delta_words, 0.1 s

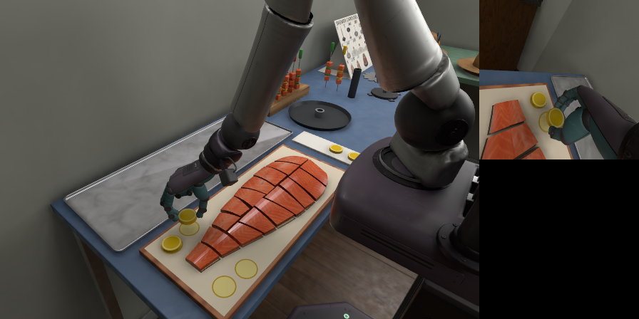R -106 506 504, -2 100 0, -100 -2 -8, 38, tips 14 21 125, 24 73 125, 7 74 125, -10 41 59, -22 40 54. Base. Camera 571, 1 57 82, 100 -2 0

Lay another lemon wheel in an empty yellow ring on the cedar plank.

R right 1 down 10 close 15t501505499i500498500m500497499r500500500l500500500 B500500500
